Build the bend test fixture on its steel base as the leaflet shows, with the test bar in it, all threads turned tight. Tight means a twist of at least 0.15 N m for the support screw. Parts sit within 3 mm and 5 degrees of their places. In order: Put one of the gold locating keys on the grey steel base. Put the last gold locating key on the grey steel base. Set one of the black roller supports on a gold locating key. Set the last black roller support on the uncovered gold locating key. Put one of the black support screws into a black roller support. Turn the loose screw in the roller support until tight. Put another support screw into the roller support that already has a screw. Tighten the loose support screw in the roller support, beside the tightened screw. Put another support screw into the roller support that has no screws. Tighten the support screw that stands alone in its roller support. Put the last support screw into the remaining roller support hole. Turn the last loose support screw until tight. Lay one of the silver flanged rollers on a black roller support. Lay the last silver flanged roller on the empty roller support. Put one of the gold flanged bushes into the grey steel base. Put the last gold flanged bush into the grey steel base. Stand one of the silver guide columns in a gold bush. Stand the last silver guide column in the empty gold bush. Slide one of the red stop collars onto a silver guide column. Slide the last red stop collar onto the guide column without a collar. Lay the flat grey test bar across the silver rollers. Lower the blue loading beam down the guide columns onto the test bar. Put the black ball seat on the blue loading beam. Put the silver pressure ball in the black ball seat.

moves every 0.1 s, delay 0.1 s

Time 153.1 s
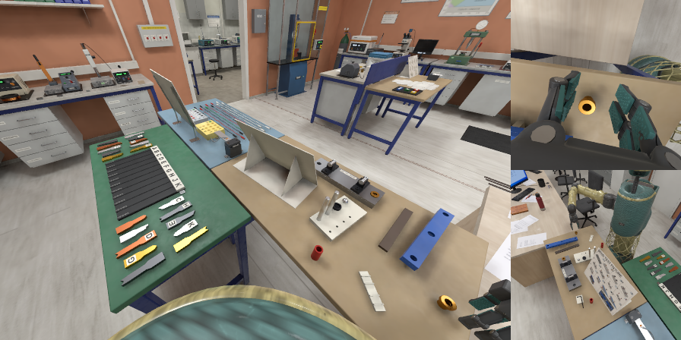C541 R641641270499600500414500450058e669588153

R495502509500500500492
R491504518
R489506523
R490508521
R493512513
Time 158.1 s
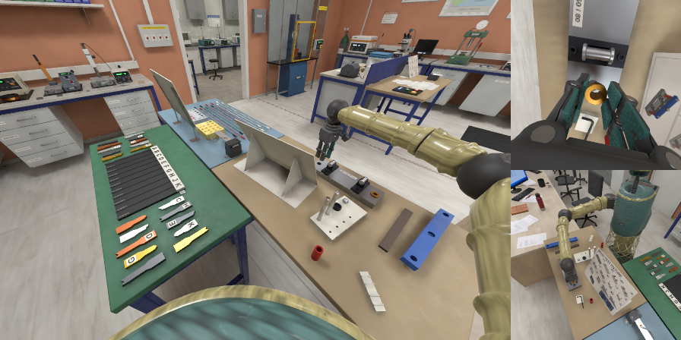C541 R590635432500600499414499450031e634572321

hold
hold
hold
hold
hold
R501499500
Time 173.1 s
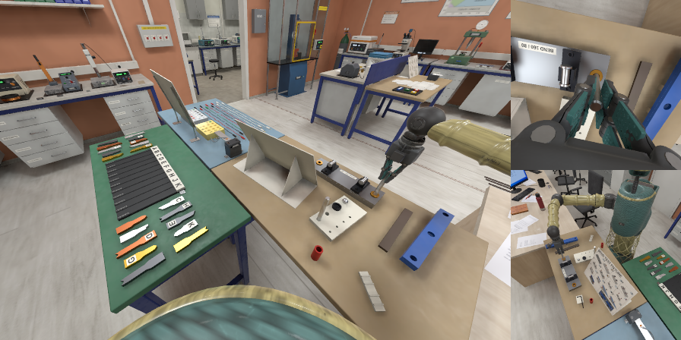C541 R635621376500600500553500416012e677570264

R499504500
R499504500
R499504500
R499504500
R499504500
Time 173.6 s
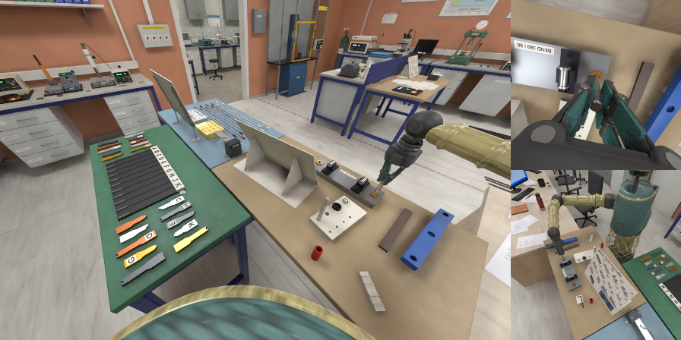C541 R635623376500600500553500416012e677571264

R499504500
R499504500
hold
hold
R500500501
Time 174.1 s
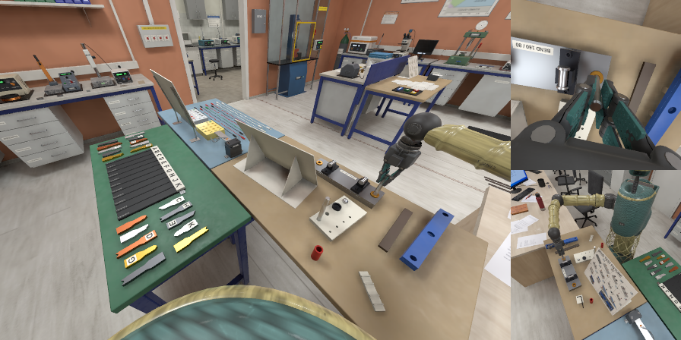C541 R635624376500600500553500416012e677571264

hold
hold
hold
R499499500
hold
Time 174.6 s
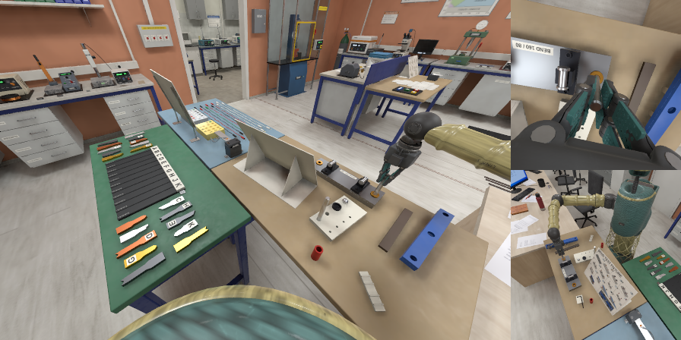C541 R635624376500600500553500416012e677571264

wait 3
R499500500500500500516
hold
hold
R500499500
hold
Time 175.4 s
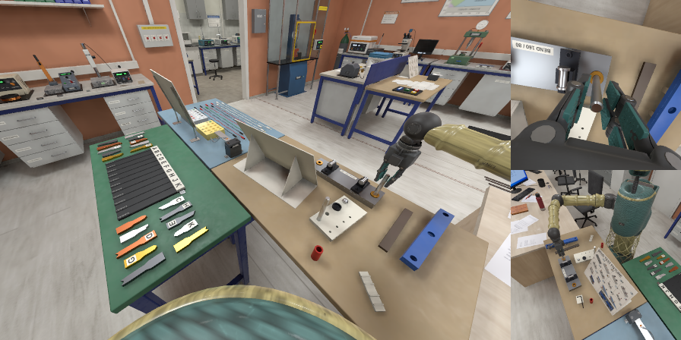C541 R635624376500600500554500416028e677571264

hold
hold
R499487500500500500510
R498473499
R496462498501500499500
R492460497
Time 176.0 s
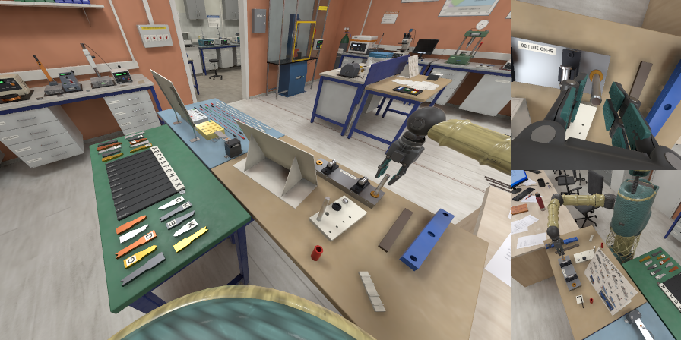C541 R635616376500600500553500415038e676566264

R479472492
R464487486e498498504
R452496481e498500505
R446500478
R442500476
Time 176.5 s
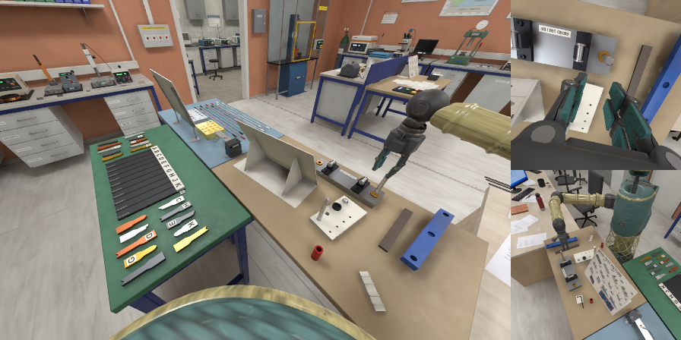C541 R617606369501600501553500415038e675563265

R442500476499500501500
R443500477
R443501477e490495519
R442502477e489497522
R445503478e488497523
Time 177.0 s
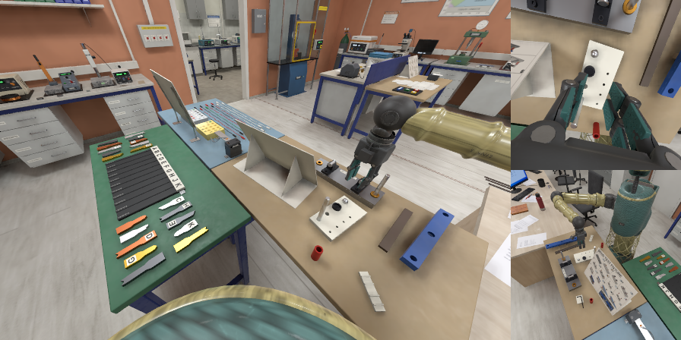C541 R586606357501600500553500415038e671559274

R456506483
R468509487
R483507493
hold
hold
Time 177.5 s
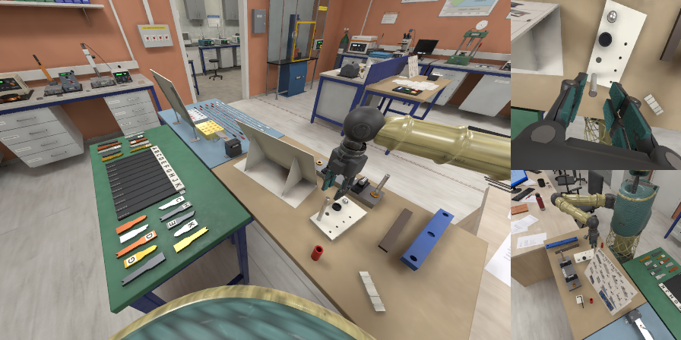C541 R569609350500600500553500415038e667558281

hold
hold
R494508497500500500490
R489517494
R491523496
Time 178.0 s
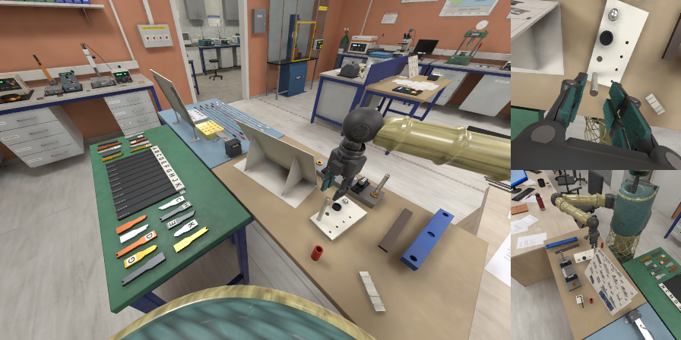C541 R567612349500600500554500416028e666559283

R497526499
R500526499e502515501
R500522499e502516501
R499513500e501509501
hold
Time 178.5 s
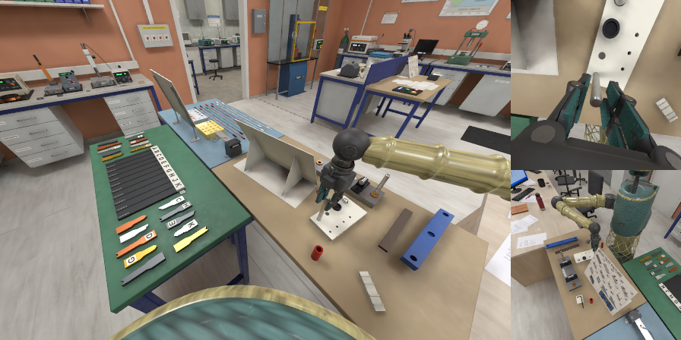C541 R566624348500600500553500416028e667565284

hold
R500500499
hold
hold
hold
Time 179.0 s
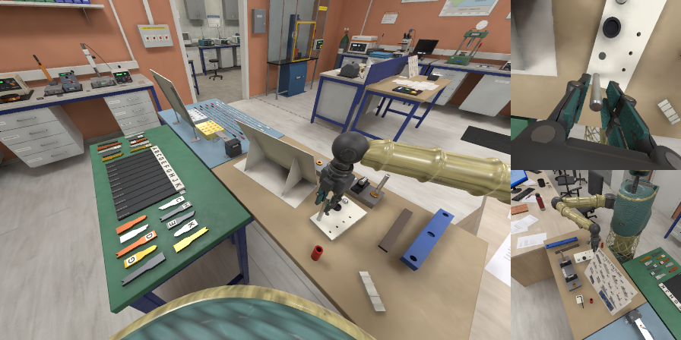C541 R566625348500600500553500415028e667566284

R500500500
hold
hold
hold
R500500500500500500472
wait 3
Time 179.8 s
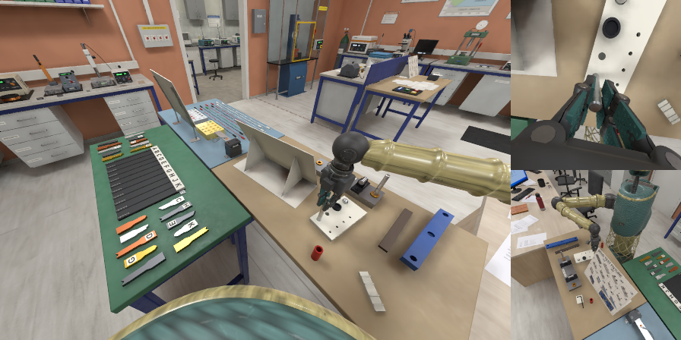C541 R566625348500600500553500415012e667566283

hold
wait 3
R500485502
R503470506
R510464518
R518466530
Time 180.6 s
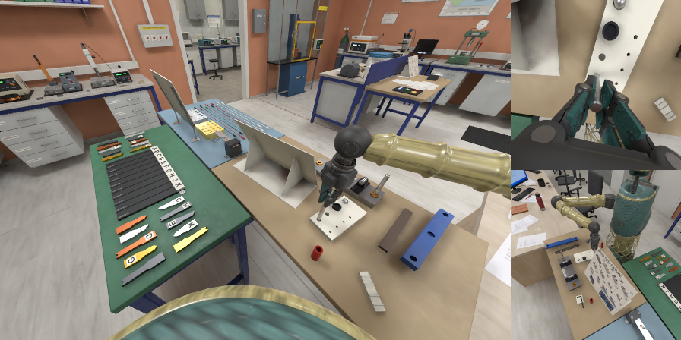C541 R567619349500600500553500415012e667562283

R524469541e495491505
R526473546e493494509
R526481551e491496513
R525491554e488499518
R522497557e485500522
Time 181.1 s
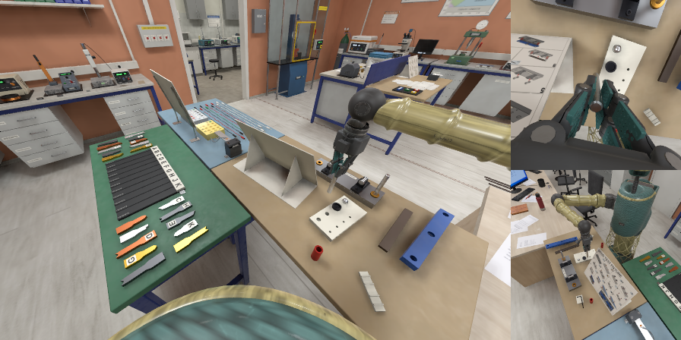C541 R581603374499600499553500415012e662558289

R518498559e481499526
R513498560e476500531
R509499560e472501534
R505500561e468501536
R502502560
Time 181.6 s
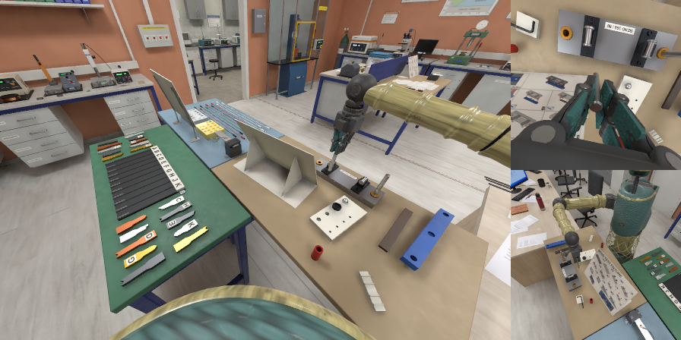C541 R590602407499600499553499415012e648558306

R499513553
R498525544
R499529533
R499524523
R499514511
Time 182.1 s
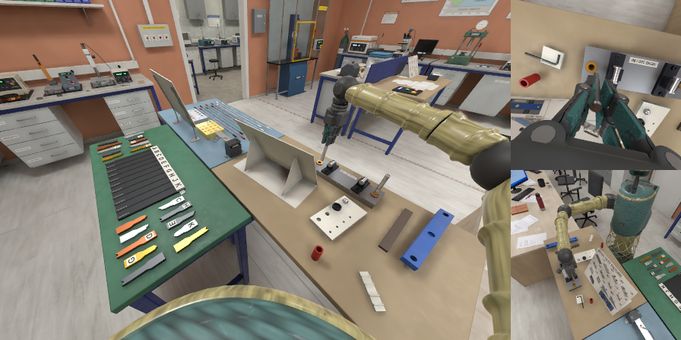C541 R590611429499600499553499415012e635562319

R499505503
hold
hold
hold
hold
R499500499
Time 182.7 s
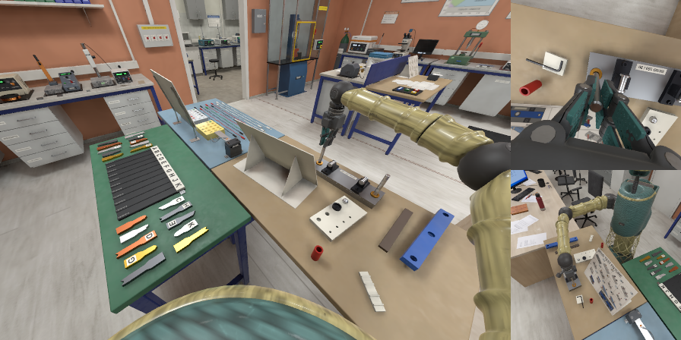C541 R590615433500600500553500415012e633564321

R500502499
R500504500
R500504500
R499504500
R499504499
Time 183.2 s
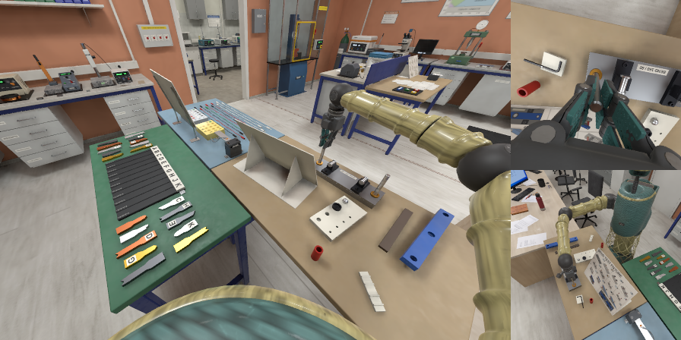C541 R590617433500600500553500415012e633565321

R500504499
R500504500
R500504500
R499505499
R499504499
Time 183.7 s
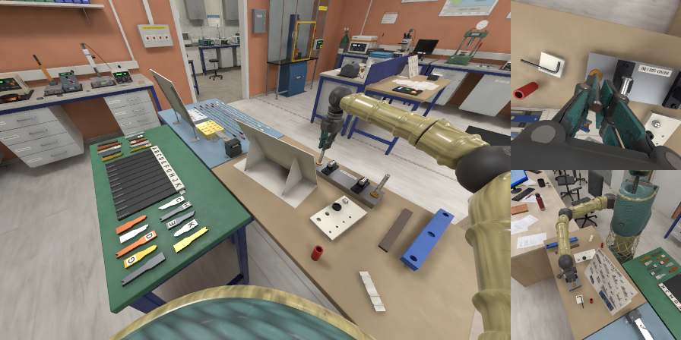C541 R590621432500600500553500415012e633566321

R500504500
R500504500
R499505500
R499504500
R500503500
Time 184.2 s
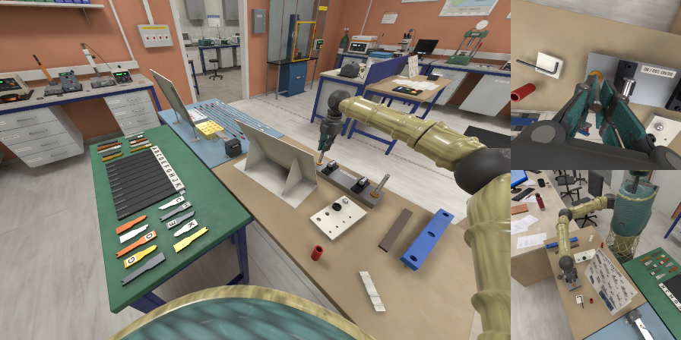C541 R590623433500600500553500415012e634567321

R500503500
R500504499
R499504499
hold
R500504500
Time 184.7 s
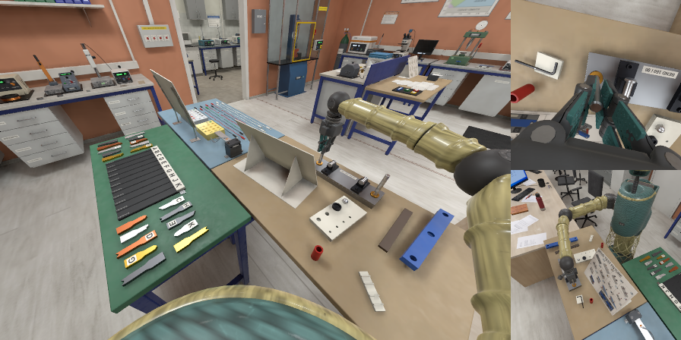C541 R590625433500600501553500415012e634568321

hold
hold
R500499500
hold
hold
hold
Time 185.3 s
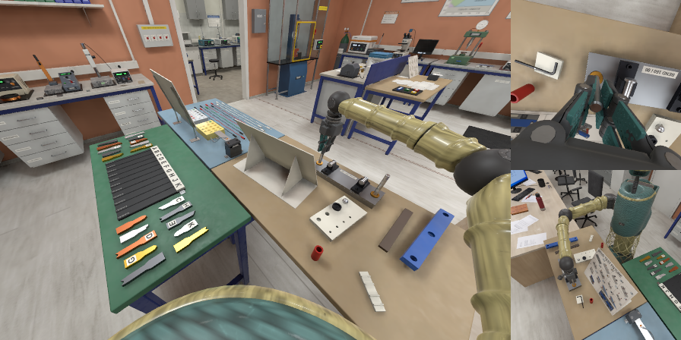C541 R590624432500600500553500415012e634568321

R499500500500500500516
hold
hold
hold
hold
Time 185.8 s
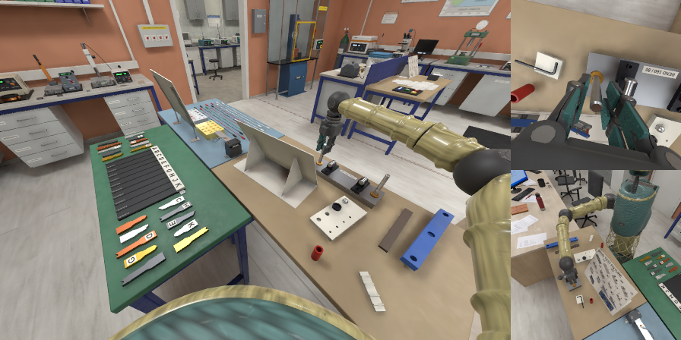C541 R590625433500600500553500415028e634568321

hold
R500498500500500500524
R500487500
R500474500
R498463500
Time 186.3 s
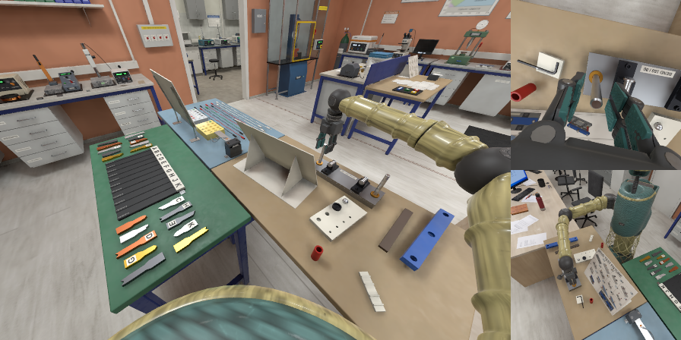C541 R590621433500600500553500415052e633567321

R493460502
R481471510500501499500
R469489517
R458507523500501500500
R453518526
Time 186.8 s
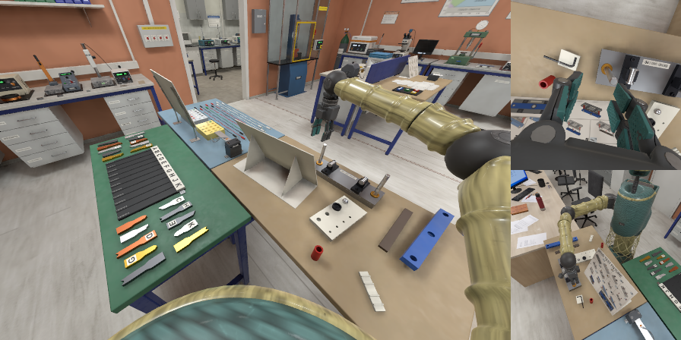C541 R578608439500600500552500415052e621560328

R453526525500501500500
R455531524
R456535524501501499500
R458534523
R467530517501501500500
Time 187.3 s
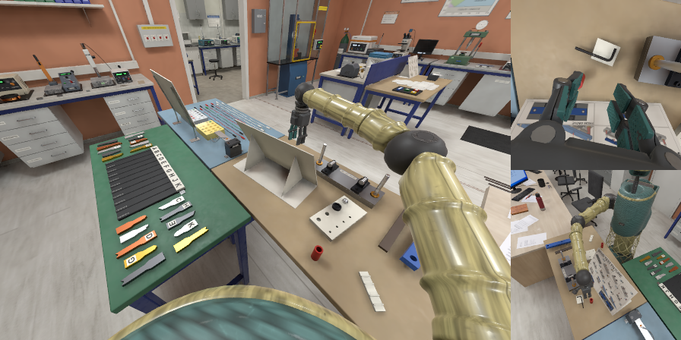C541 R556623452500600499551499414052e600566339

R478523512
R490514506
hold
hold
hold
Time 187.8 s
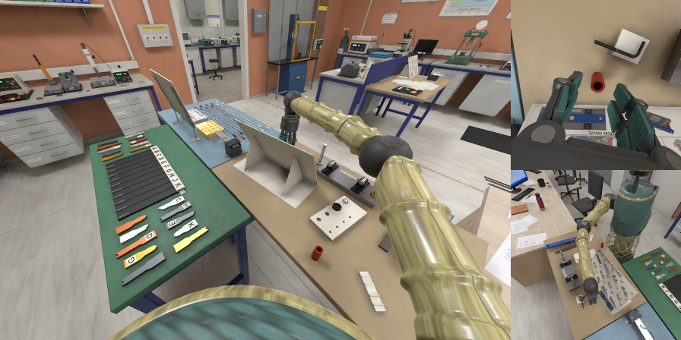C541 R548631456500600500550500414052e588572343

R501509499501501500492
R502519498
R502523499500500500500
R501522500
R500520500
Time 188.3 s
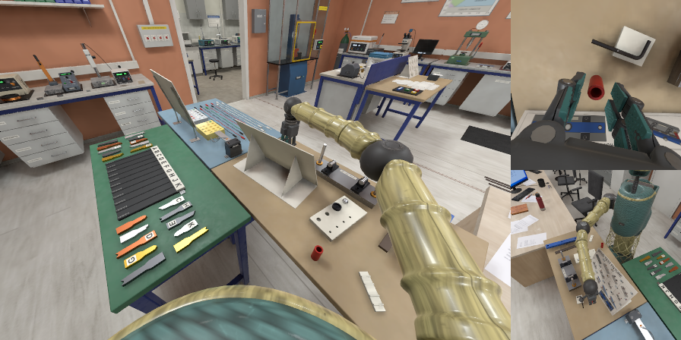C541 R548639456500600500550500413044e590576343

R500517499
R500511499
hold
hold
hold
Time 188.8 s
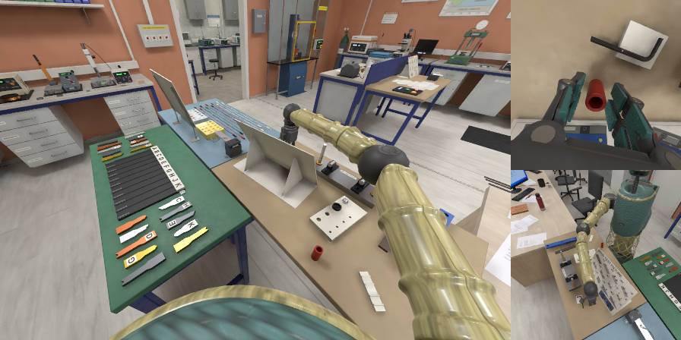C541 R548645456500600500550500413044e590580343

hold
R500500500500500500460
R500499500500500500460
R500499500500500500460
R500500500500500500475
hold
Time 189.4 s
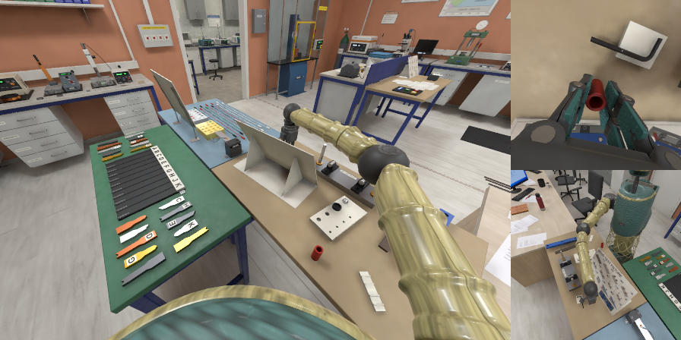C541 R548645456500600500550500413023e590579343

hold
R503488498
R508475496
R520466492
R530464487
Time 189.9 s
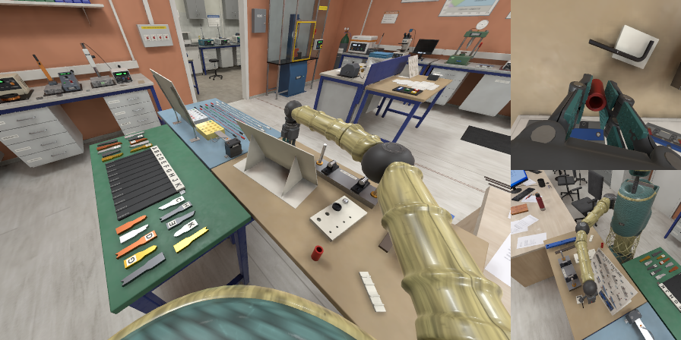C541 R551638454500600501550500413023e595574341

R536463485e536482486
R537463484e534485486
R537463485
R537464485
R537464485
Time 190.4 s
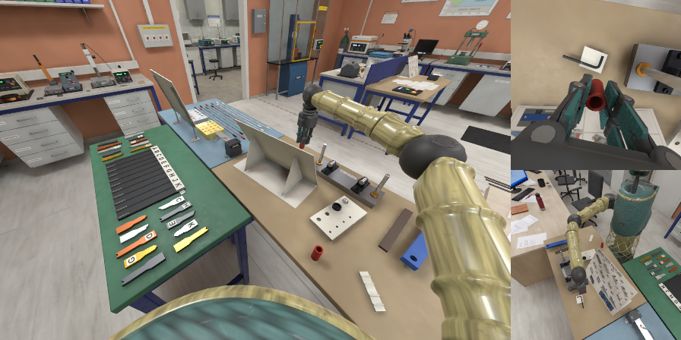C541 R571618446500600501550501413023e614564333

R537465484
R538470484
R537479484
R532491487
R524501490
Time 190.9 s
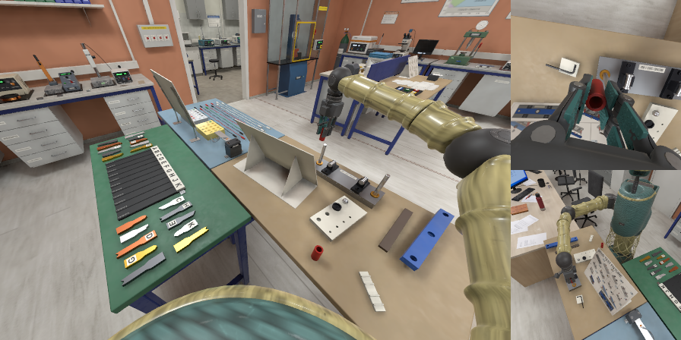C541 R591603438500600501550501413023e628558323

R513503495
hold
hold
hold
R493500495
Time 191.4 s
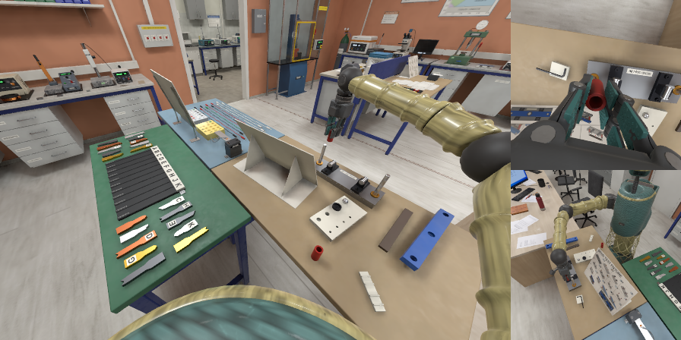C541 R596604436500600500550500413023e630558321

R486501491
R486502491
R490504494
R495504497
R498502499
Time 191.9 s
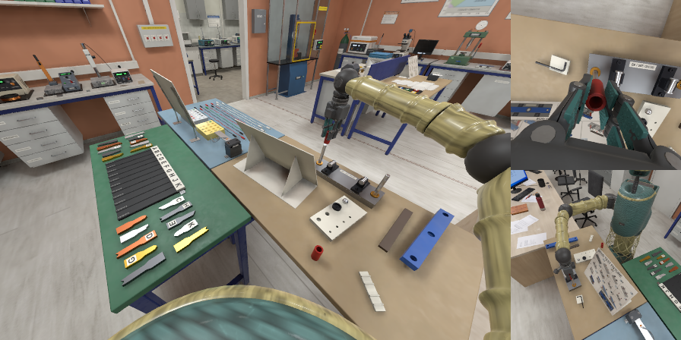C541 R590605433500600501550500413023e632558320

hold
hold
hold
hold
R499502500
R499504500
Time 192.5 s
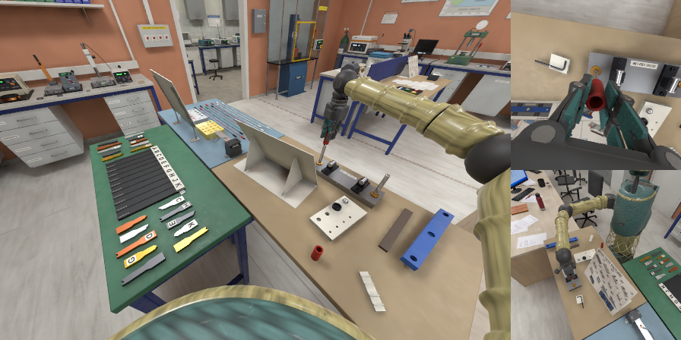C541 R590605432500600500550500413023e632558320

R500506500
R500505500
hold
hold
hold
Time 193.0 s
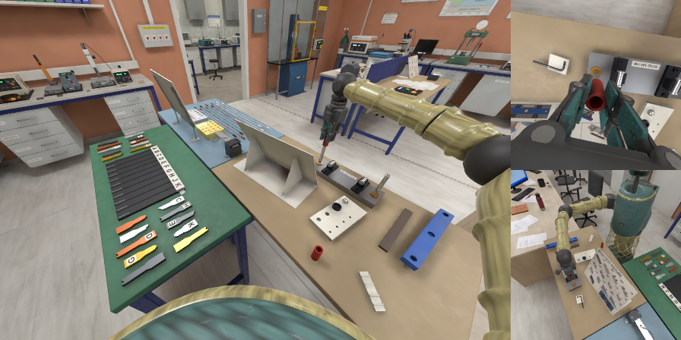C541 R590608432500600500550500413023e632559320

R500500500
R500502500
R500511500
R499522500
R499528500
R500530500
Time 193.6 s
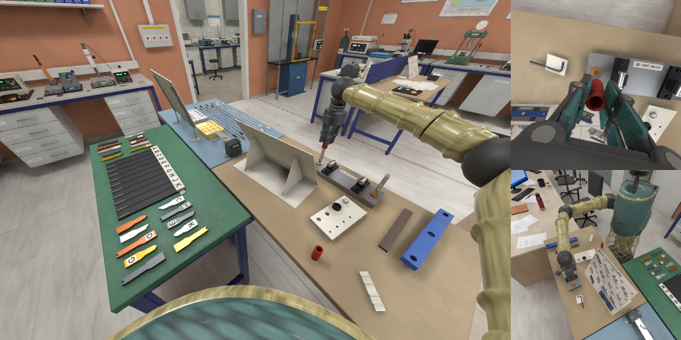C541 R590613433500600500550500413023e633562321

R500530499
R500530499
R500528500e502517501
R500525500
R500517500
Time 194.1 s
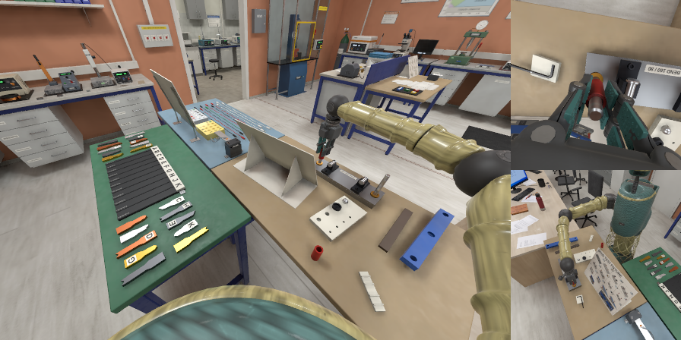C541 R590631433500600500550500413023e634572321

R500511499
hold
R499501500
hold
hold
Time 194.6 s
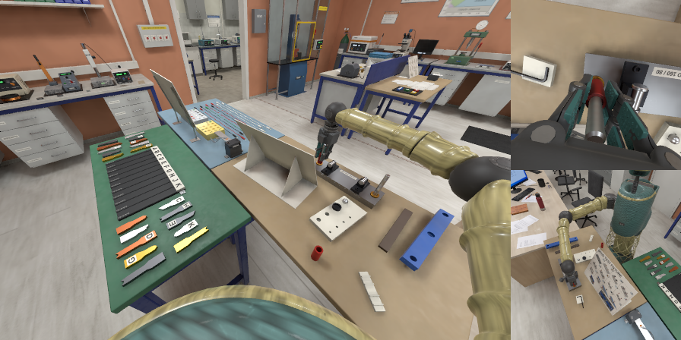C541 R590635432500600500550500413023e634573321

R500499500500500500517
hold
hold
hold
hold
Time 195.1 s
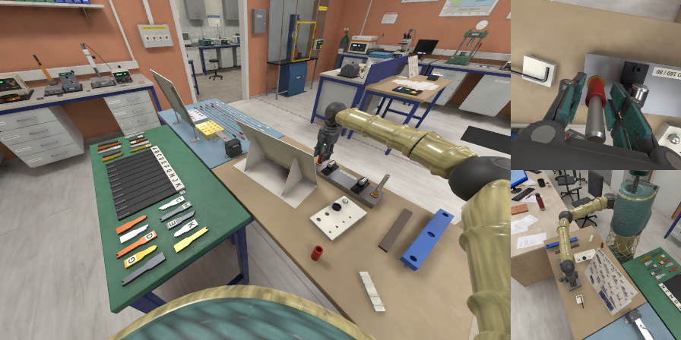C541 R590635433500600500550500413040e634573321

hold
R500485500
R500468500
R499452499
R499447498
R500451496
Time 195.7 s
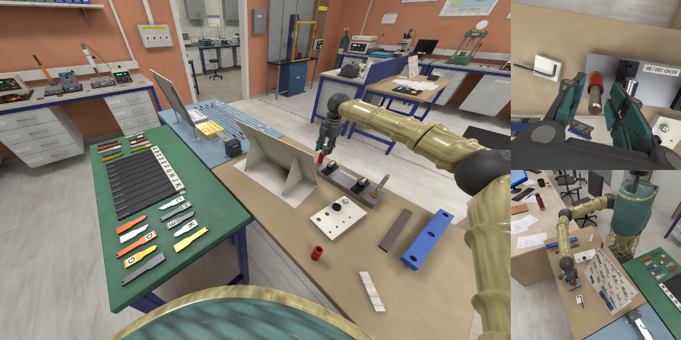C541 R590623432500600501550501413040e634567320

R501463489
R504479473
R506493457e534498470
R508504446e540505464
R508510442e540506461
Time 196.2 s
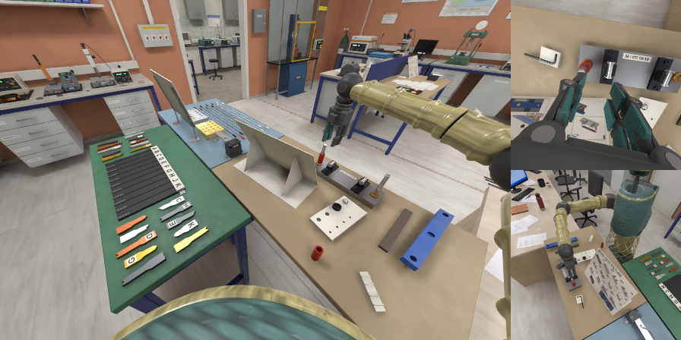C541 R592606418500600501550501413040e647559308

R507512441e538505459
R506512440e535506459
R503512440e531507460
R499513440e527507462
R494513441e522506466
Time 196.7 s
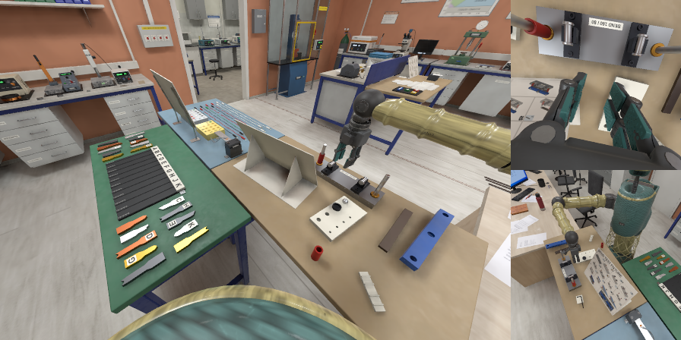C541 R595612386501600502550501413040e665562285

R489513442e519505468
R484513443e515507473
R479513445
R473513447
R469513449
